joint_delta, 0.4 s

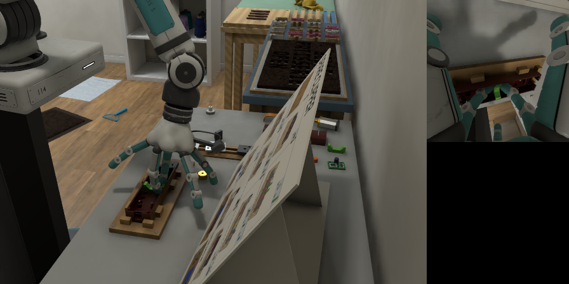R joints 4 34 117 -28 40 157, 487 -102 838, -13 -29 -95, -71 -63 30, 150, tips 0 -119 127, 111 -36 129, 7 10 147, -69 95 129, -14 -5 147. Torso joints 670. Base. Camera 842 -751 1364, -30 81 -50, 94 34 0

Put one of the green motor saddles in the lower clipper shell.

R500501500497499502503t500500500i501500500m503503500r500500500l497500500 B500500500
